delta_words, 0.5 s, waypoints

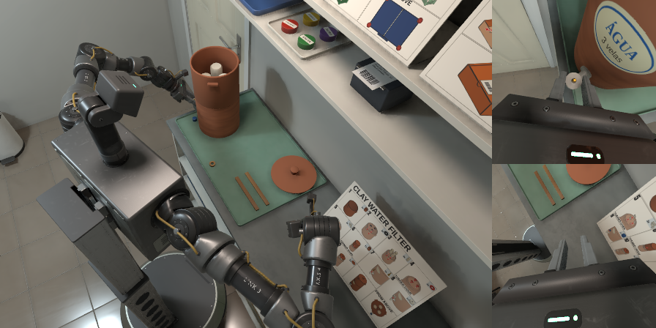R 182 1058 518, -9 87 49, 98 0 19, 26. L -240 1231 1265, 64 77 10, 15 0 -99, 29. Base. Camera 1317, 1 81 58, 100 -1 0

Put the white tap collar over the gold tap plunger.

R away 1 L down 6 tipaway 0 close 6 B500500500
